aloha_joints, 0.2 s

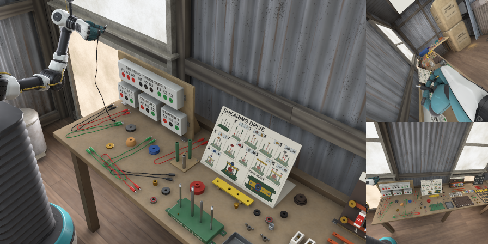R joints 64 -5 87 -82 -97 110, 513 -372 562, 69 -67 -28, -69 -72 0, 1, tips 17 35 106, 19 57 108, 7 45 63, -10 43 56, -22 42 51. Torso joints 397. Base. Camera -724 -1572 1271, 68 43 -59, 53 -85 0
[1.114, -0.090, 1.518, -1.431, -1.702, 1.917, 0.01, 0.017, 0.035, 0.106, 0.019, 0.057, 0.108, 0.007, 0.045, 0.063, -0.010, 0.043, 0.056, -0.022, 0.042, 0.051, 0.397, 0.000, 0.000, 0.000]

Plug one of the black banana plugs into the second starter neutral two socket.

[1.219, -0.092, 1.344, -1.412, -1.680, 1.999, 0.00, 0.018, 0.044, 0.102, 0.020, 0.048, 0.103, 0.007, 0.045, 0.063, -0.010, 0.043, 0.056, -0.021, 0.041, 0.051, 0.397, 0.000, 0.000, 0.000]
